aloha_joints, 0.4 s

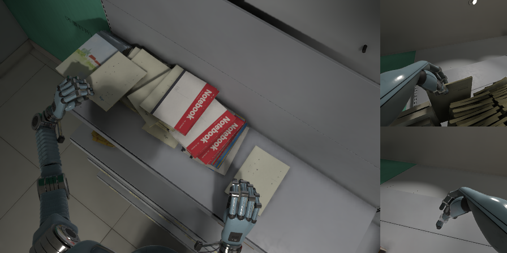R joints -3 18 -17 126 -165 -13 -167, 454 -60 206, 82 56 -15, 21 -3 98, 40, tips 16 61 127, 25 117 127, 6 117 127, -11 118 123, -27 121 106. L joints 14 40 51 43 142 -94 -97, 426 529 130, 85 -50 -15, -12 10 -99, 2, tips 16 -82 125, 25 -100 127, 7 -101 127, -11 -101 123, -28 -100 106. Torso joints 525. Camera 200 -104 1192, 30 25 -92, 63 -78 0
[0.253, 0.697, 0.898, 0.745, 2.481, -1.645, -1.700, 0.02, 0.016, -0.082, 0.125, 0.025, -0.100, 0.127, 0.007, -0.101, 0.127, -0.011, -0.101, 0.123, -0.028, -0.100, 0.106, -0.052, 0.315, -0.293, 2.202, -2.879, -0.229, -2.908, 0.37, 0.016, 0.061, 0.127, 0.025, 0.117, 0.127, 0.006, 0.117, 0.127, -0.011, 0.118, 0.123, -0.027, 0.121, 0.106, 0.525]

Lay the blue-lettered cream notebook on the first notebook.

[0.247, 0.572, 0.996, 1.076, 2.498, -1.477, -1.523, 0.00, 0.018, -0.094, 0.120, 0.024, -0.092, 0.125, 0.007, -0.096, 0.126, -0.011, -0.097, 0.122, -0.027, -0.099, 0.106, -0.053, 0.315, -0.292, 2.203, -2.879, -0.230, -2.908, 0.37, 0.016, 0.061, 0.128, 0.025, 0.117, 0.127, 0.006, 0.117, 0.127, -0.011, 0.118, 0.123, -0.027, 0.121, 0.106, 0.525]
